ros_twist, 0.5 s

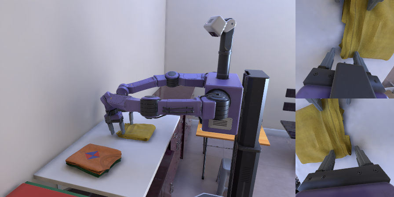R 609 -10 30, -17 21 -96, 98 -1 -17, 62. L 607 127 30, -18 -12 -98, -98 0 18, 60. Base. Camera 99 1202 610, 28 -91 -30, -96 -29 0

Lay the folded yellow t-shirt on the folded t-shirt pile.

right_twist: {linear: {x: 0.000, y: 0.000, z: -0.014}, angular: {x: 0.00, y: 0.00, z: 0.00}}
right_gripper: {position: 0.062}
left_twist: {linear: {x: 0.000, y: 0.000, z: -0.015}, angular: {x: 0.00, y: 0.00, z: 0.00}}
left_gripper: {position: 0.060}
cmd_vel: {linear: {x: 0.000, y: 0.000}, angular: {z: 0.000}}
